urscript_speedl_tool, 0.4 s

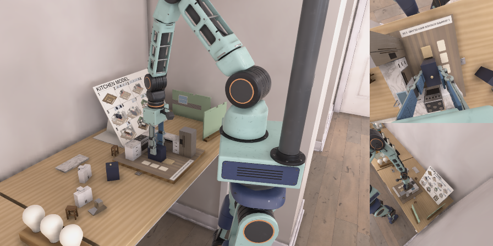R -108 593 1065, -1 100 0, -49 0 -87, 39. Base. Camera 662, 1 41 91, 100 -1 0

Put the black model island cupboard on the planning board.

speedl(in_tool([0.000, 0.000, 0.003, 0.00, 0.00, 0.00]), a=5)
rq_move(143)
set_base([0.000, 0.000, 0.000])
